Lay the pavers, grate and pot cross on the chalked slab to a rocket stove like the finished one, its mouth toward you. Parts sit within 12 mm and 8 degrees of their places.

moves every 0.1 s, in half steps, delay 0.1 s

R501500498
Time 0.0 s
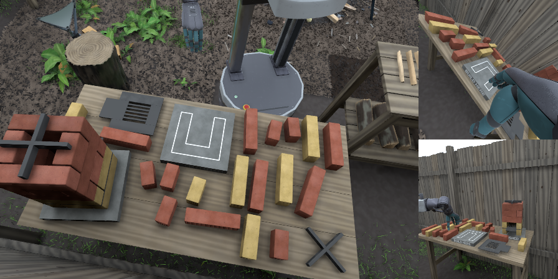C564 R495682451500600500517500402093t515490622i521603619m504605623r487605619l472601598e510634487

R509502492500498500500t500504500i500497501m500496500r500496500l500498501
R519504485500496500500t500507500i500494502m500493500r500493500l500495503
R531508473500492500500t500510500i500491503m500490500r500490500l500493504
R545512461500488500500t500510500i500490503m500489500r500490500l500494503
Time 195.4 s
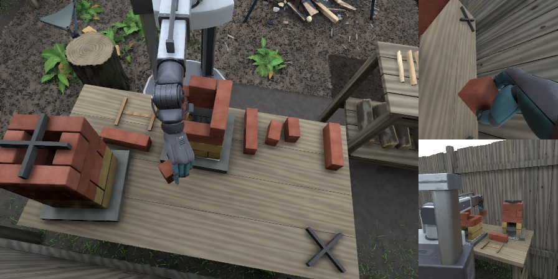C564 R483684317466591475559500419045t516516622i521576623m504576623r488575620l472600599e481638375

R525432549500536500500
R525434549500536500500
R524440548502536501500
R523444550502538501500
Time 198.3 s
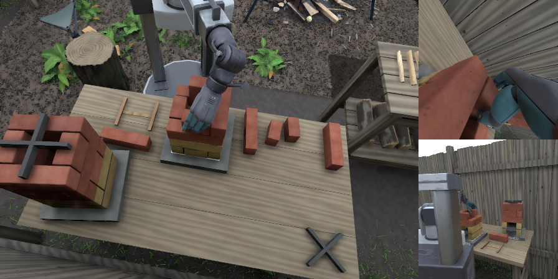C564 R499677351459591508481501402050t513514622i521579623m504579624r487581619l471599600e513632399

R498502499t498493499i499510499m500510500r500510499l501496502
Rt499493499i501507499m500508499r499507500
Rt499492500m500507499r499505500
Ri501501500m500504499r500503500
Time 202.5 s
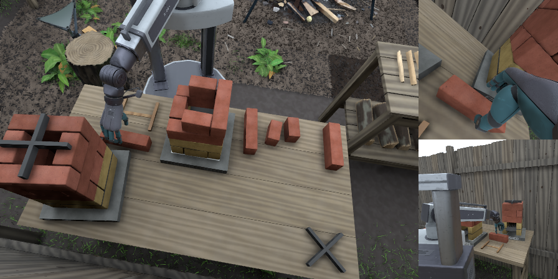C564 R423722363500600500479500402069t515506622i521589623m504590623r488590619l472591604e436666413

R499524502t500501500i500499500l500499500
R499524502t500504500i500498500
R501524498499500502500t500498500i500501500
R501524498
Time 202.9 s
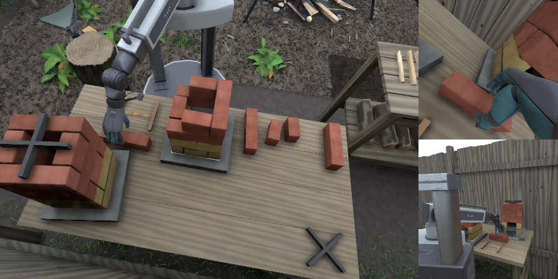C564 R423727363500600500479500402063t515509622i521587623m504588623r488588619l472589604e436670413

R501524498t500498500
R501524498
R501522498i500499500
R500518500
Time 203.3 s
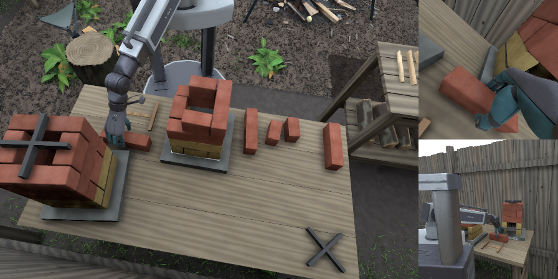C564 R423732363500600500479500402066t515507622i521588623m504588623r488588619l472589604e436674413

R500514500
R501508498
R501504498
hold
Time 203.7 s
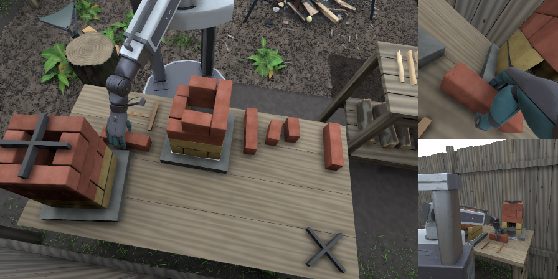C564 R423735363500600500479500402065t515507622i521587623m504588623r488588619l472589604e436677413

hold
R499502498t500501500i500497500m500498500r500497500l500499500
R499502496501500498500t500505500i500494500m500495500r500494500l500496501
Ri500494500m500495500l500497501
Ri500494500m500495500r500495500l500501500
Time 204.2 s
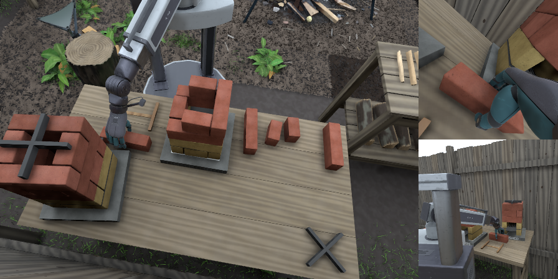C564 R423735363500600500479500402059t515510622i521583623m504585623r488584619l472587605e435677412

Rt500502500i500494500m500495500r500495500l500500501
Rt500502500i500494500m500495500r500495500l500497501
Rt500502500i500495500m500495500r500495500
R500502500t500503500i500501500m500495500r500495500l500496501
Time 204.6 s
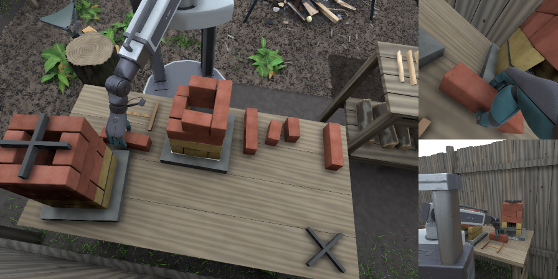C564 R423735363500600500479500402050t515513622i521578623m504579623r488578619l472585605e435677412

Rt500504500i500501500m500498500r500495500l500495501
Rt500501500m500501500r500501500
Rt501511498i500492500m500496499r500498500l500494501
Rt502524494i500485498m500491498r500496500l500493501
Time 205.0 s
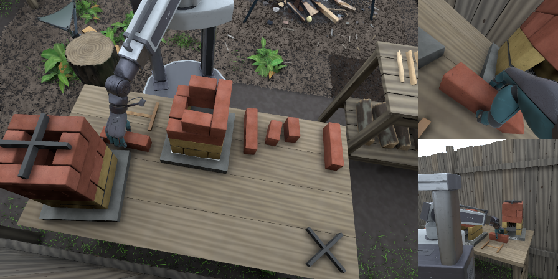C564 R423735363500600500480500402048t515515622i521579623m504578623r488578619l472580607e435677412

Rt503533489i500480497m500488497r500494499
Rr500494499
Rt503534489i499480496m500487497r500494499l501494501
hold
R500498500
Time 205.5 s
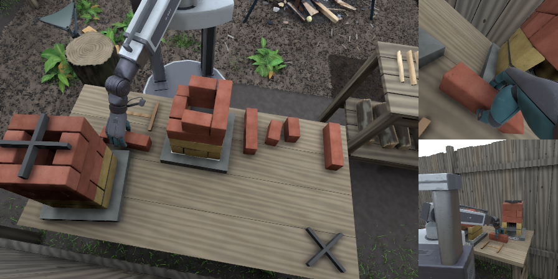C564 R423735363500600500480500402044t516517622i521576623m504576623r487576619l472576607e435677412

R500486500t502534488l501498500
R500470500
R501446498
R500424500500502500500
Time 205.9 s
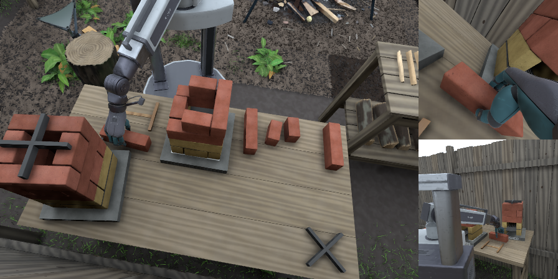C564 R423732363500600500480500402044t517516622i520576623m504575623r487575619l472574608e435675413

R498394499500504500500
R496382499500506500500t499535487m501489497r501495499
R492380498499506502500
R490384497500508500500
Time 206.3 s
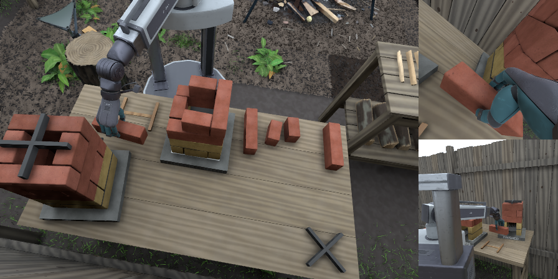C564 R422710363500600500476500403044t517516622i520576623m504575623r487575619l473575608e436659413

R487382496500512500500
R484384497500514500500
R482388497500514500500
R480388496500518500500
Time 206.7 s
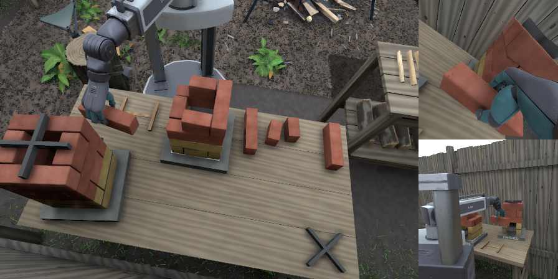C564 R419686363501600500468500405044t516516622i520575623m504575623r488575619l473575608e435640413

R476388497500522500500
R472390496499524502500
R468392495501526502500
R466390496502528501500
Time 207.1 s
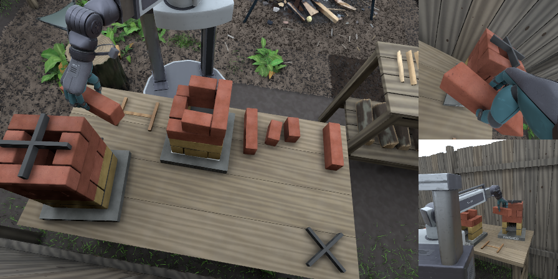C564 R413663362500600500452500412044t516516622i520575623m504575623r488575619l473575608e434621411

R464392496500530500500t499535488i500481497r500496500l499500500
R462394495500534500500
R458398494500536500500
R456402496501536502500r501494499l500499500
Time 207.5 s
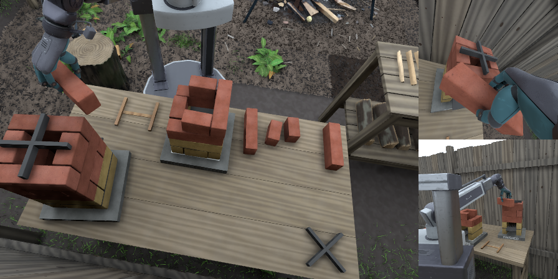C564 R405640362501600500432500427044t516516622i521576623m504575623r487575620l472576608e431602406

R456406496501538502500
R458414494500538500500
R456426494500538500500l500497500
R456440496501536502500
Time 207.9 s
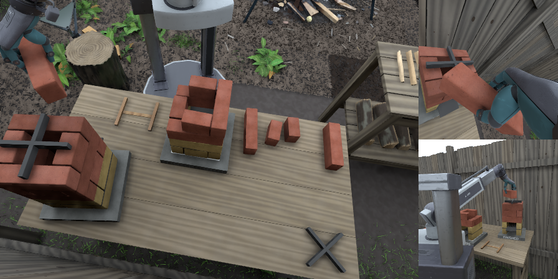C564 R395622361501600499414500450044t515516622i521575623m504575623r488575620l472575607e427585399

R456472496501536502500
R459502497502536501500
R471538498500526500500
R486560498499514502500
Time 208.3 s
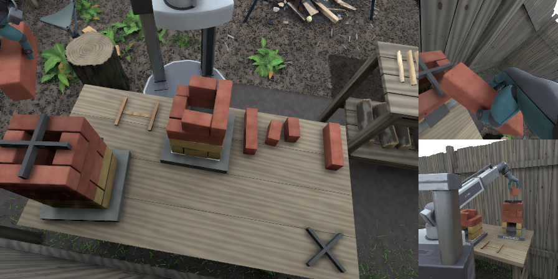C564 R385620360500600500403500475044t515516622i521575623m504575623r488575620l472575607e422580391

R496554499
R500536500500502500500
R500514500
hold
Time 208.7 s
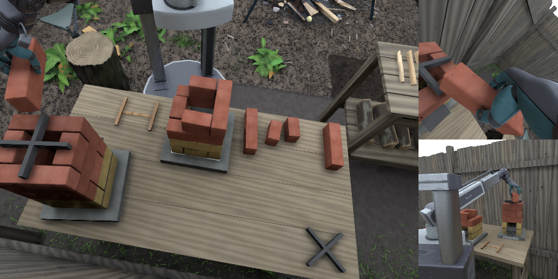C564 R384632360500600500402500479044t515516622i521575623m504575623r488575620l472575607e421591390

hold
hold
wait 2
R504490501
hold
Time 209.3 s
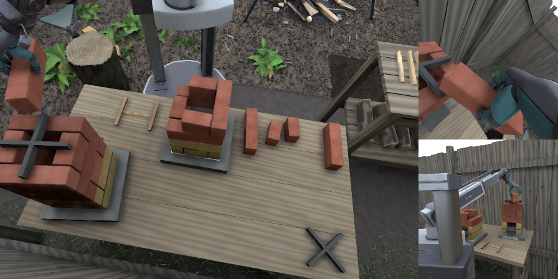C564 R384632360500600500402500479044t515516622i521575623m504575623r488575620l472575607e421591390

R504490501
hold
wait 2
B500505500
B501514500
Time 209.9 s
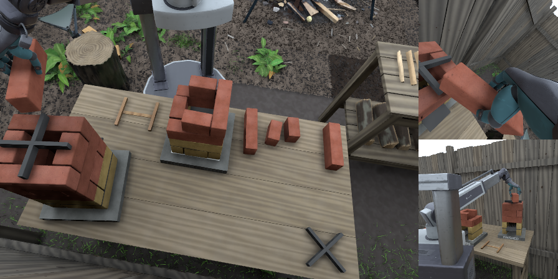C564 R384632360500600500402500479044t515516622i521575623m504575623r488575620l472575607e421591391

B502524500
R508488500 B503533500
B504541500
Rt499535488l501498500 B505548499
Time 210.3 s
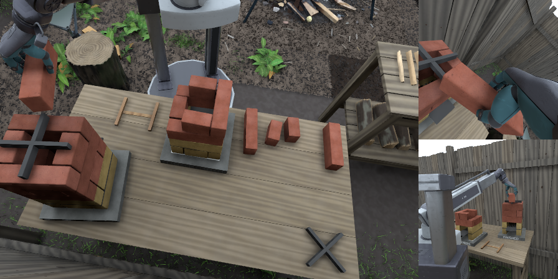C564 R393632361500600500402500479044t515516622i521575623m504575623r488575620l472575607e431591392

B506554499
B506560500
B506564500
B506565499
